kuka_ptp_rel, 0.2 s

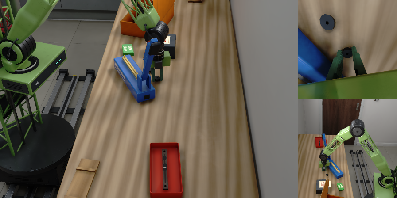R joints -3 34 113 0 33 -117, 776 31 3, 0 0 -100, 87 49 0, 25. Torso joints 541. Base. Camera 1272 -1378 1088, -28 73 -62, 94 35 -2

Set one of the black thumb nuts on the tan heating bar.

PTP_REL {A1 0.00, A2 -0.25, A3 -0.08, A4 0.00, A5 0.31, A6 0.00}
GRIP(16.5)
